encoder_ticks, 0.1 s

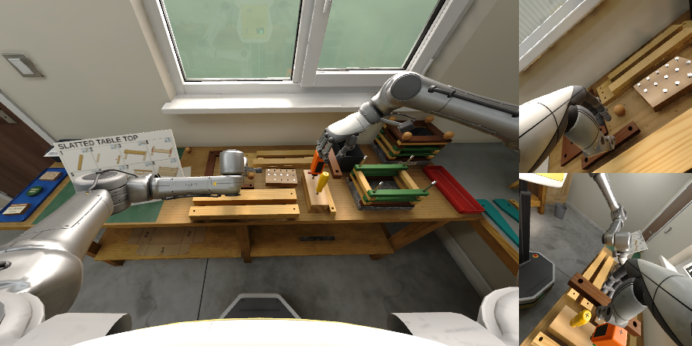R joints 61 75 -51 116 117 -67 -43, 545 -239 280, 0 0 -100, -6 100 0, 18, tips 16 34 134, 24 69 136, 7 68 135, -11 67 131. L joints 53 38 -76 110 22 -80 88, 627 70 81, 0 0 -100, -100 -1 0, 28, tips 15 -29 134, 25 -73 135, 6 -73 135, -11 -73 131. Torso joints 739. Base. Head 0 49. Camera 134 -1 675, 66 0 -75, 0 -100 0
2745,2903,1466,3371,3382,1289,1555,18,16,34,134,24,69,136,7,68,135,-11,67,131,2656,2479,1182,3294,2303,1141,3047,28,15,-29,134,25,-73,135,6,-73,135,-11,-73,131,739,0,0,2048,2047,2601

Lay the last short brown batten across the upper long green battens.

2745,2903,1466,3371,3382,1289,1555,3,17,61,124,23,54,131,6,60,132,-11,62,130,2656,2479,1182,3294,2303,1141,3047,28,15,-29,134,24,-73,136,6,-72,135,-11,-74,131,739,0,0,2048,2045,2601
